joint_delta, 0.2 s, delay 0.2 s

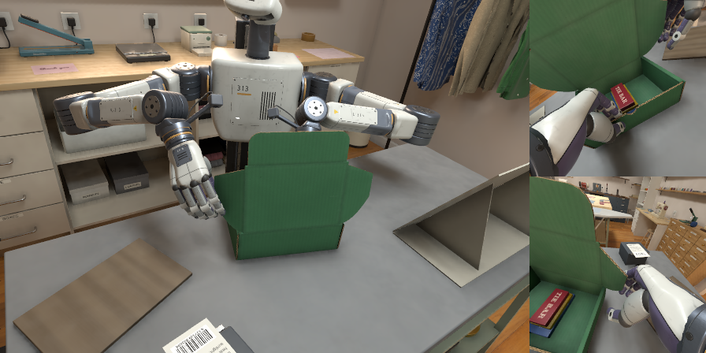R joints 83 50 -67 107 70 -63 64, 601 -122 121, 6 47 -88, 100 4 9, 38, tips 15 21 124, 21 77 126, 4 72 126, -13 73 122, -27 74 109. L joints 90 41 -83 130 52 -82 98, 484 51 55, 10 -28 -96, -99 -5 -9, 0, tips 16 -40 123, 21 -52 125, 4 -51 124, -12 -50 122, -28 -49 109. Torso joints 553. Base. Camera 1174 -130 562, -83 15 -54, 11 99 10

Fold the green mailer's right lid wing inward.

R508478486593360435673496t500500500i500491499m500500500r500500500l500500500 L491499491496494503502500t504467482i499520490m501508495r501505497l501501499 B500500500
